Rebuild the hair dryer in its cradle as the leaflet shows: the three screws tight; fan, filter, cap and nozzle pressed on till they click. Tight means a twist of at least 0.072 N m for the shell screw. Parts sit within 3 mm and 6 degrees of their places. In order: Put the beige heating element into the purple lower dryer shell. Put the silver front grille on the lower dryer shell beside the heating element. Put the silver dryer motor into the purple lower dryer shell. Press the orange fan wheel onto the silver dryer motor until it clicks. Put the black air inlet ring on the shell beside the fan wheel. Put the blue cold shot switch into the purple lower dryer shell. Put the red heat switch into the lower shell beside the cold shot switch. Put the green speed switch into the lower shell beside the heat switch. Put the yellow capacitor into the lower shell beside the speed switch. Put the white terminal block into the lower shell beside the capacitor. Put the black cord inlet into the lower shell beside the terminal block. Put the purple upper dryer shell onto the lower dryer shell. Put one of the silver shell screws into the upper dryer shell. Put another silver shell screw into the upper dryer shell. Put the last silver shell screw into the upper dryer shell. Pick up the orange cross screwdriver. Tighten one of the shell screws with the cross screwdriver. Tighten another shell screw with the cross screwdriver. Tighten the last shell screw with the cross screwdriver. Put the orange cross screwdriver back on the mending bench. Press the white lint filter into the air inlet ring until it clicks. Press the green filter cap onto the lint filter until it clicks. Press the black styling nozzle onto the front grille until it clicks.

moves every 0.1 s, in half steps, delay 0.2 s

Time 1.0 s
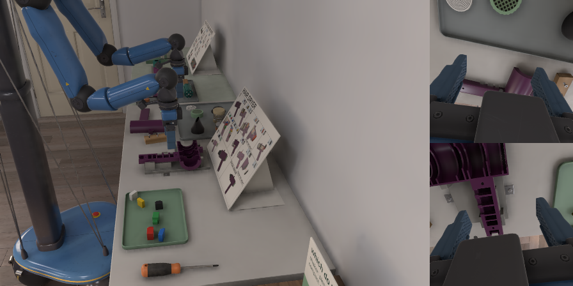C530 R462663550500600500520500402094e387628564 L461663664500600500519500402094e383621671

hold
R498498511499496498500 L496500512499496498500
R495498532500492494500 L489498532501492497500
R491498555499486487500 L481498557500486496500
R488496575500480483500 L476498578500480494500
R485494583500476483500 L470500591502478493500
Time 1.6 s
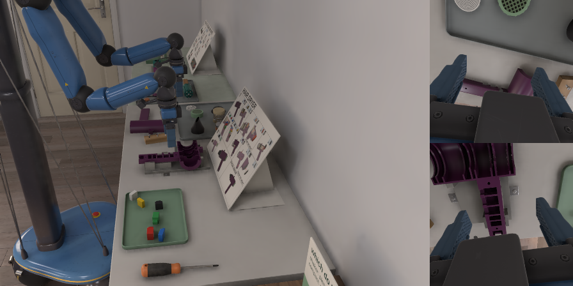C530 R462663557505600500525498403094e383630566 L459663671502600501526500403094e380623673

R485494583500476483500 L471498597501478491500
R490496568501482485500 L471498597501476491500
R493498548500488489500 L472498594502476493500
R497500525500492494500 L472498590503476492500
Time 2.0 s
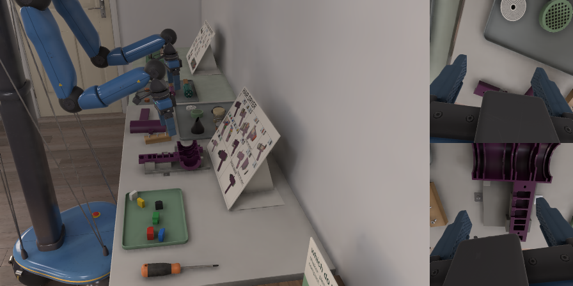C530 R459662574518598501541493409094e373632570 L452663692508600502542498409094e372626680

R499500509501496497500 L475498587503478492500
L478500571502482495500
L485498551500488496500
L492498529501492497500
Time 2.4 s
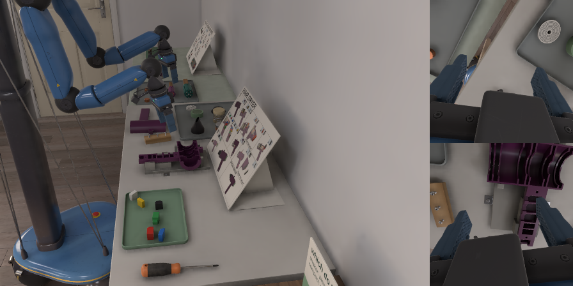C530 R458662578520598502544492410094e371632570 L447663710513599505556496417094e366628684

L495500510
L498500501
hold
hold
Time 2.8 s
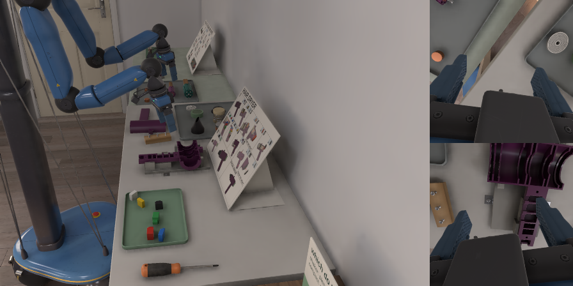C530 R458662578520598502544493410094e371632570 L446663714514599505559496419094e365628685

B502497501
B506488505
B511476511
B517465516
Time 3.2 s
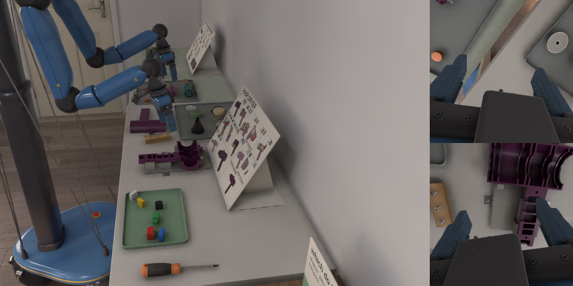C530 R459662577521598502544492411094e373632568 L446663714514599505559496420094e367628683

B522457519
B525450521
B527446524
B528445525
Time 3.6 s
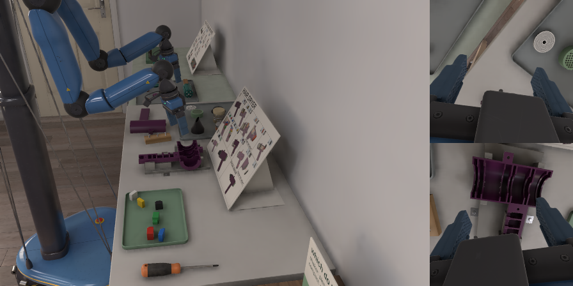C530 R474662568520598503549492413094e388632555 L453663703514599506564496423094e375628669

B528447524
B525450522
B522456520
B517465516
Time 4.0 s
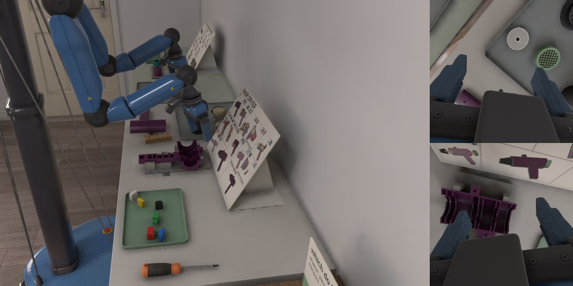C530 R495662558520598505555493417094e409632539 L464663692513599507569496428094e388628652

B512476511
B506487506
hold
hold
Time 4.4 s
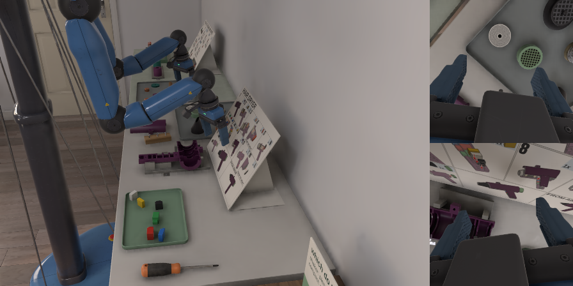C530 R505663553519598506558493419094e420632532 L469663686512599508572497430094e395628644

hold
hold
hold
hold
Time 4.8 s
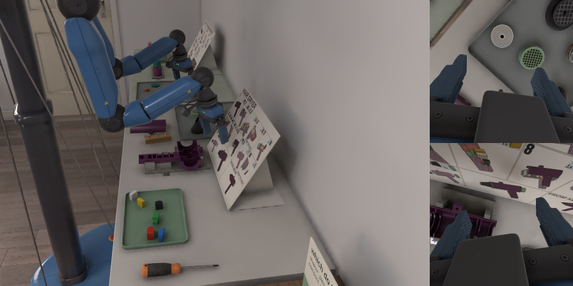C530 R503662555520598505558492419094e420632532 L468663687513599508572496431094e394628644

hold
hold
hold
R497498527501500497474
